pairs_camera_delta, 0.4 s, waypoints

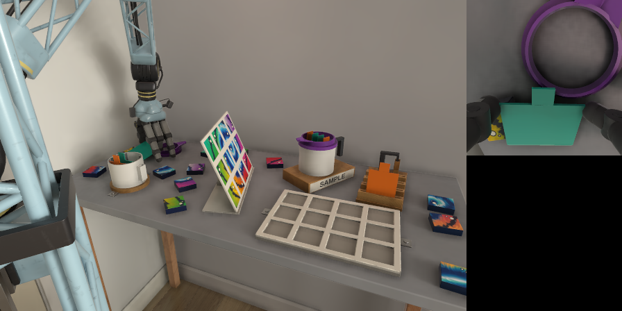R -306 -41 1112, -8 87 48, 68 40 -62, 84, tips 0 -57 176, 30 104 172, 0 50 178, -30 113 167. Base. Camera 420, -5 -92 -39

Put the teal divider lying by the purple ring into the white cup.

position x=-1 y=-17 z=-7 rotation rx=+0.0 ry=-0.1 rz=+0.1 grip=-15 thumb thumb_x=+0 thumb_y=+5 thumb_z=+0 index index_x=+0 index_y=+0 index_z=+0 middle middle_x=+0 middle_y=-7 middle_z=+0 ring ring_x=+0 ring_y=+0 ring_z=+0 | base forward=+0 left=+0 turn_left=+0.0
